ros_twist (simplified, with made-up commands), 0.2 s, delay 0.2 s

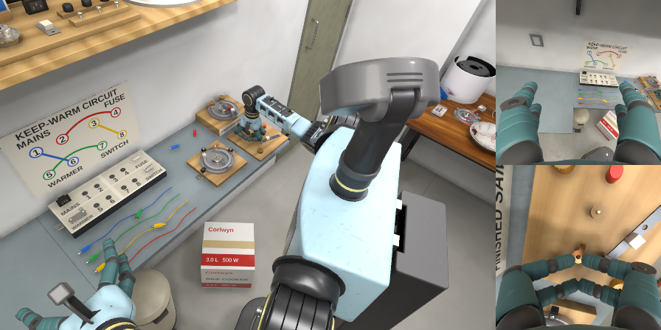R 405 -546 20, 0 0 -100, -100 -2 0, 6, tips 19 -11 109, 19 11 109, -19 6 108, -19 -7 108. L 384 315 487, 81 -37 -46, -35 -93 12, 112, tips 19 66 131, 19 -66 131, -19 -66 131, -19 66 131. Base. Camera 124 412 976, 18 -64 -75, -93 -36 8

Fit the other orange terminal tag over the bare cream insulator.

right_twist: {linear: {x: -0.005, y: 0.020, z: 0.117}, angular: {x: 0.00, y: -0.01, z: 0.89}}
right_gripper: {position: 0.000}
right_thumb: {thumb_x: 0.000, thumb_y: 0.000, thumb_z: 0.000}
right_index: {index_x: 0.000, index_y: 0.000, index_z: 0.000}
right_middle: {middle_x: 0.000, middle_y: 0.000, middle_z: 0.000}
right_ring: {ring_x: 0.000, ring_y: 0.000, ring_z: 0.000}
left_twist: {linear: {x: 0.000, y: 0.000, z: 0.000}, angular: {x: 0.00, y: 0.00, z: 0.00}}
left_gripper: {position: 0.112}
left_thumb: {thumb_x: 0.000, thumb_y: 0.000, thumb_z: 0.000}
left_index: {index_x: 0.000, index_y: 0.000, index_z: 0.000}
left_middle: {middle_x: 0.000, middle_y: 0.000, middle_z: 0.000}
left_ring: {ring_x: 0.000, ring_y: 0.000, ring_z: 0.000}
cmd_vel: {linear: {x: 0.000, y: 0.000}, angular: {z: 0.00}}
